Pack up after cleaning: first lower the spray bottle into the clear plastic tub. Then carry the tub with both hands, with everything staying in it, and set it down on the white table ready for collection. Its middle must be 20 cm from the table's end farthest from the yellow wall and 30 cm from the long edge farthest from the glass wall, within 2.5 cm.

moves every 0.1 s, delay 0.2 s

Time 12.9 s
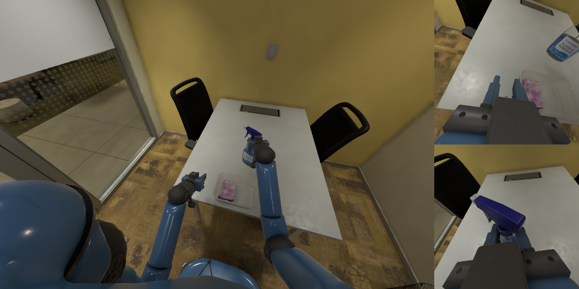C545 R548633390509548587600499490033e550644271 L479663356527560575596491473030e446654238

R487496455501519500500
R487499455501519500500
R488500456500519500500
R489500461500517500500
R491501467500514500500
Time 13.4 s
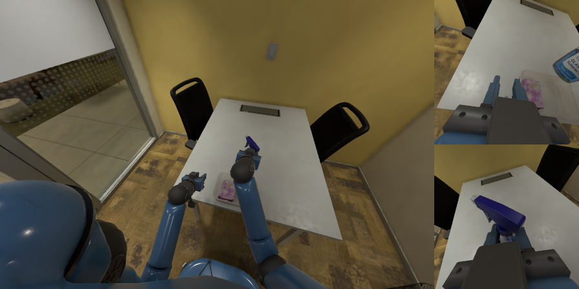C545 R541631363542547577588500452033e541650258 L479663356527560575596491473030e446654238

R493500476500510500500
R495500484500506499500
R497500492500503499500
hold
hold
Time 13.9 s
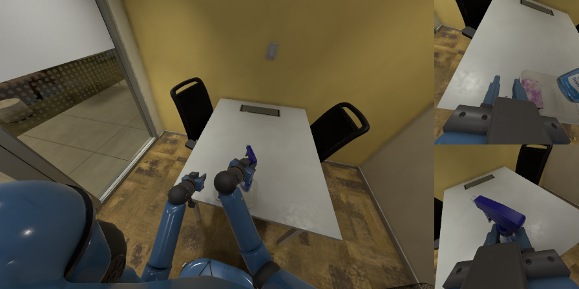C545 R537631351555547569578500438033e538650254 L479663356527560575596491473030e446654238

R500506500
R500513500
R500522499
R500529499
R500533499
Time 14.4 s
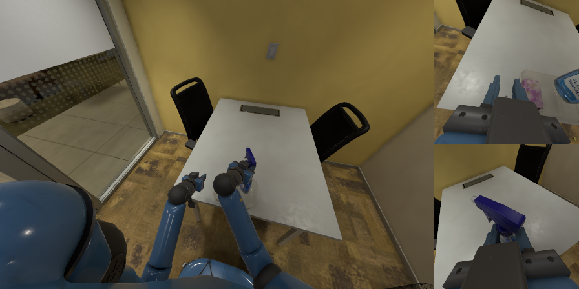C545 R537637351555547569578500438033e539651252 L479663356527560575596491473030e446654238

R500532499
R499526499
R499518499
R500510499
R500506500500501500527
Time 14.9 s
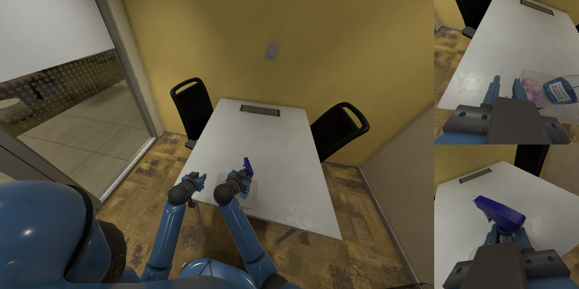C545 R537653351555547569578500438033e543653246 L479663356527560575596491473030e446654238

hold
hold
R500501500
hold
hold
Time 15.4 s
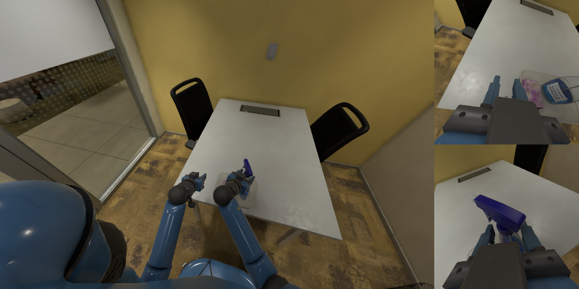C545 R537654351556547569578500437060e543654246 L479663356527560575596491473030e446654239

hold
hold
R496500495500499500500
R491500488
R485500480500498501500
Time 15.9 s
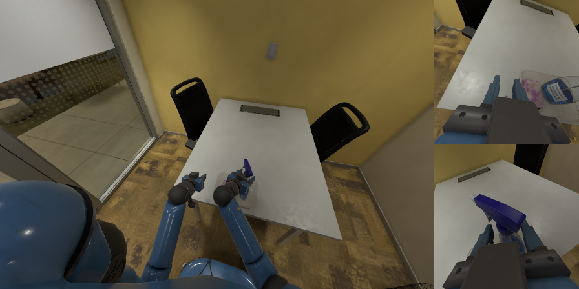C545 R537654351556547569578500437060e543654246 L479663356527560575596491473030e446654239

R482500475499498501500
R490503475499497501500
R503507477499496502492 L501500500
R519512479499494502500 L505503501
R531516480498493503500 L509506503
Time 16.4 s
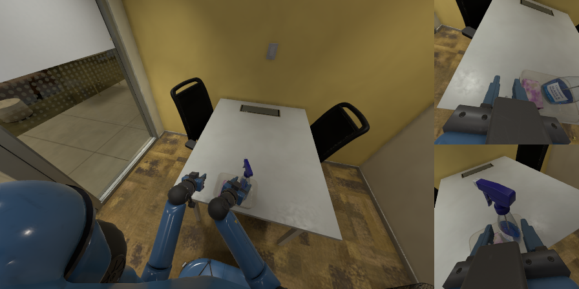C545 R531656339551548571581501441060e545655239 L479663356527560575596491473030e446654239

R537518481498492503500 L515510505
R536520485498491503492 L520514507
R529522499497489504500 L522516508
R521523513497488504492 L523517508
R514523524497489504500 L522517509
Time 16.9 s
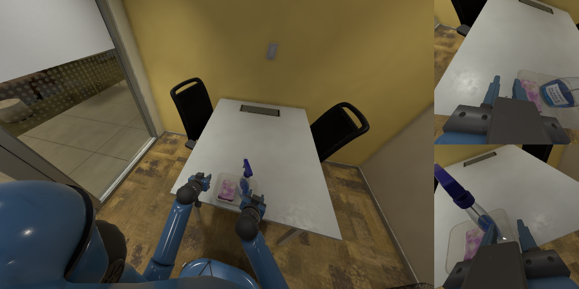C545 R548665330537554576589504454046e558656218 L486668359527560575596491473030e445655242

R508521529497489504493 L521516508
R505515524498492503500 L517512506
R503509515499495502500 L511508503
R501504507 L505503501
R500501502500499500500
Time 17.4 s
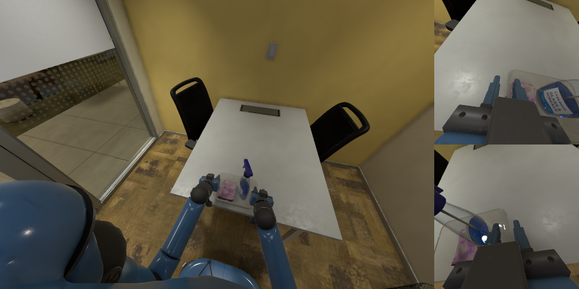C545 R554676341518560578595508471031e555656217 L498676362527560575596491473030e446656248

hold
L500500500
R500501500 L500501500
R500506501 L501507501
R499513503 L502514502
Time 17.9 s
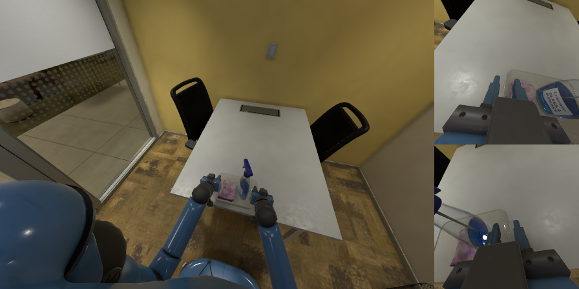C545 R554677343517560578596509473031e555656219 L498677363527560575596491473030e446656249

R499520505 L503520504
R499525505500500500492 L504525504500500500492
R500523504 L504523503
R500516503 L502517503
R500508502 L501508502
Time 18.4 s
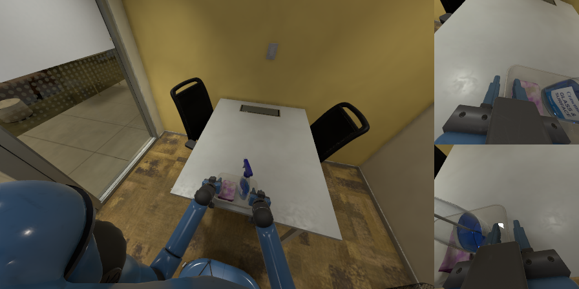C545 R554688345517560578596509473031e555656220 L500688364527560575596491473030e447656250

L500502500500500500492
R499500499499500500492
L500499500500500500493
R500500500500500500494 L500499500
L500499500500500500496
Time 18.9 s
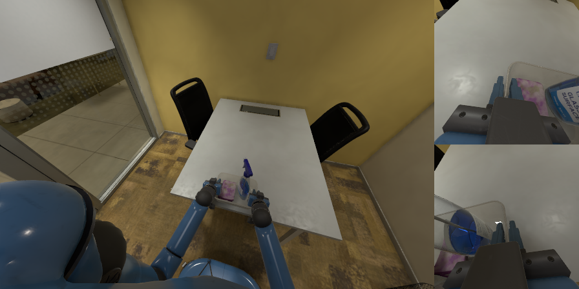C545 R553690346517560578596508473015e555656221 L500690365527560575596491473010e447656250

R501500500500500500496
L499500500501499500497
R501500500500500500496 L499500500501499500497
hold
L499499500500499501497
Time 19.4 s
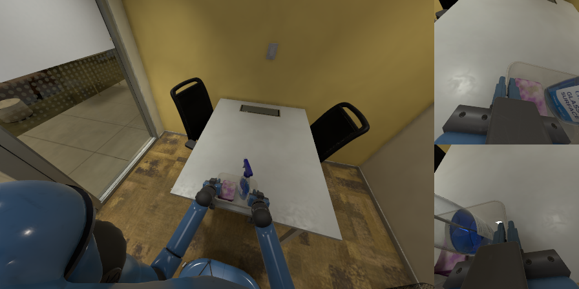C545 R553690346516560578596509474009e555656221 L501690365528560575596491473009e447656250

L499499500500499501497
L499500500500499501497
R501499500 L499499500500499501497
R501495500 L499495500
R501490500 L499490500
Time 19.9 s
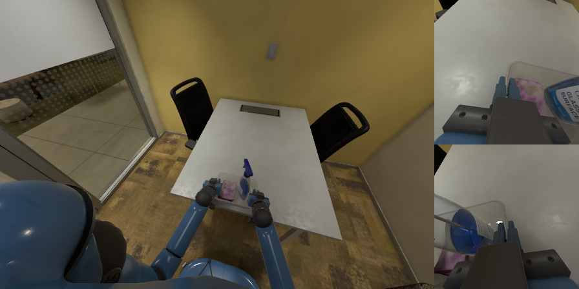C545 R553690346515560578596510474009e555656220 L501690365527560575596491473009e447656250

R502483500 L500484501
R503478500 L501479501500499500497
R506477500 L504477501
R509478501 L507478501
R509483501 L507483501501499501497
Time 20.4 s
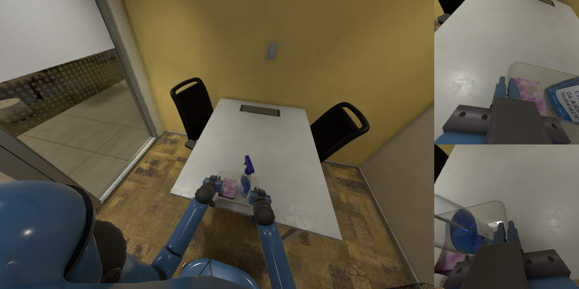C545 R554683346515561578596510474009e554656221 L501683365528560575596490473009e447656251

R507489501 L505489501501499501497
R504494500 L502494501
R502496499
R501498499 L499499500
hold
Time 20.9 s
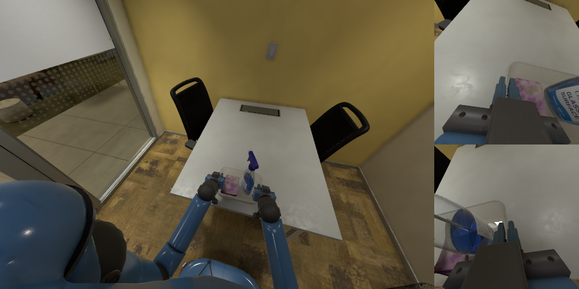C545 R557676346515560578596510474009e554656222 L504676365527560575596491473009e448656253

hold
R506499500 L504500501
R513499501 L511500502
R522500503 L520500504
R530500505 L528500505
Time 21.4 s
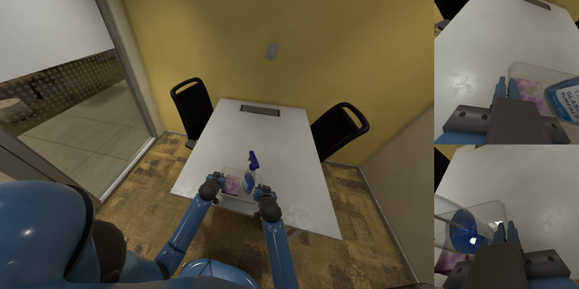C545 R560676347515560578596510474009e554656222 L507676366527560575596491473009e449656255

R540500507 L537500507
R547500508 L545500509
R551500508500502498500 L549500509
R552500508 L550500509
R552500508 L550500509
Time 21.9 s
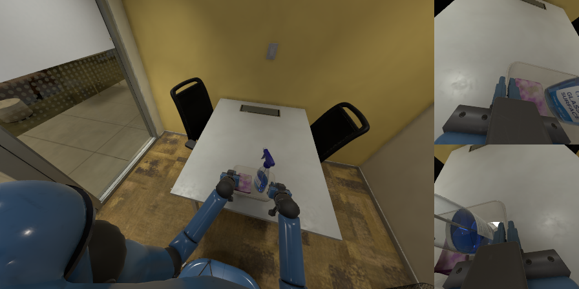C545 R581677351515560578596510475009e554656228 L528677370527560576596491473009e460655267

R552499508 L550500509
R551499508 L549500508
R548501508 L546501508
R541505506 L539505507
R531510504 L529510505
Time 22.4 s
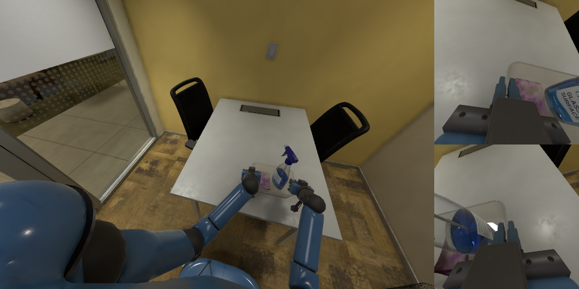C545 R608678356515560578596510474009e561655241 L556678375527560576596491473009e478648279

R519516502 L516516502
R508519501 L506520501
R502518499 L500519500
R501514499 L498516499
R500510499 L498511499
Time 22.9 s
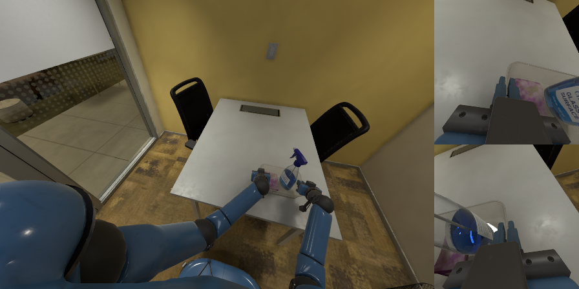C545 R618686357515560578596509474009e565654244 L565686376527560576596491473009e485644283

R500507499500501499521 L498508500500499501521
hold
R500502499
hold
L498501500
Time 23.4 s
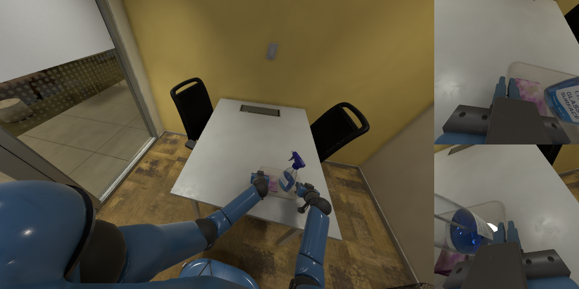C545 R618690358515560579596509474010e565654245 L565690377527559576596491473009e486644284

hold
R499500500500501500500
hold
hold
R499494498 L499494499
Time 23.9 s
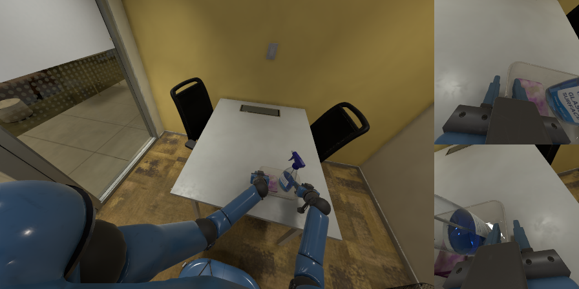C545 R618690357517560578596509473030e565654244 L565690377526560576596492473030e486644284

R500487497 L498488497
R501480494 L496480495
R501473490 L494473493
R503469482 L488469487
R506468475 L482468481
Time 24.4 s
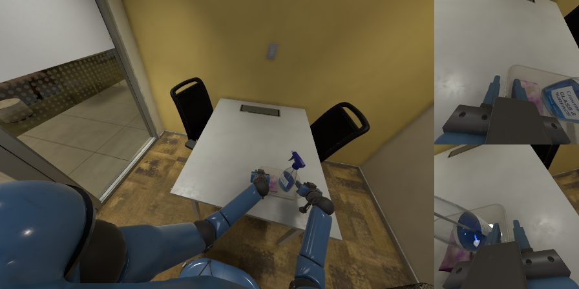C545 R618682354517560578596509473030e564654242 L563682374526560576596492473030e484646282

R508470468 L476470476
R509472466 L474472475
R508475469 L476476477500500500500
R507479474 L481480481
R505486482 L486486487
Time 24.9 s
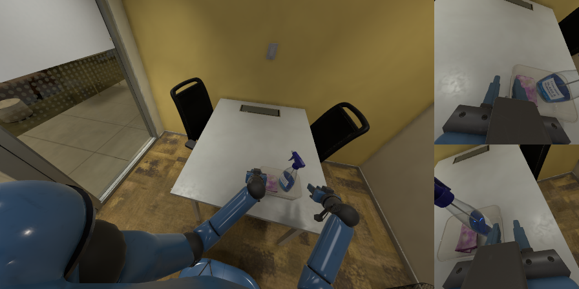C545 R622667340517560578596509473030e562655237 L552667364527560576596491473030e475651274

R503492489 L491491493
R502496495 L496496497
L499499499
hold
hold
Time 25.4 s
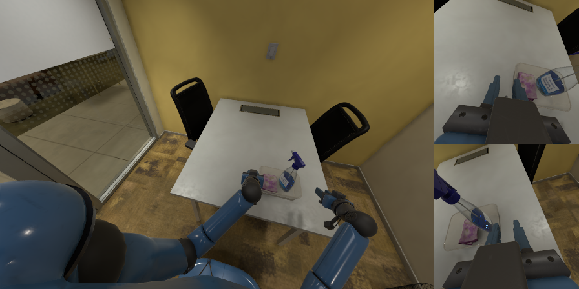C545 R624662332517560578596509473030e561656234 L547662358527560576596491473030e470653270

hold
hold
hold
hold
hold
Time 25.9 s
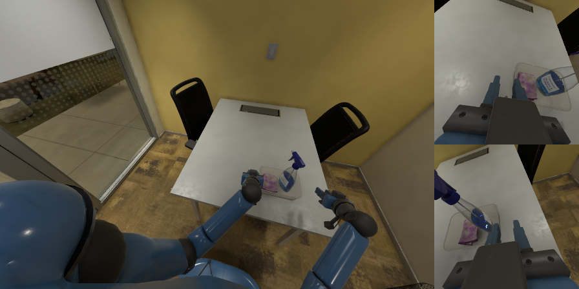C545 R624662332517560578596509473030e561656234 L547662358526560576596491473030e470653270

hold
hold
hold
hold
hold
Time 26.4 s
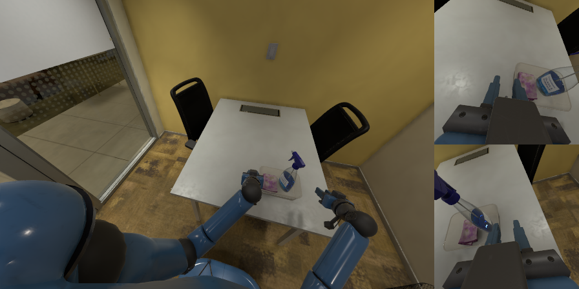C545 R624662332517560578596509473030e561656234 L547662358526560576596491473030e470653270

done
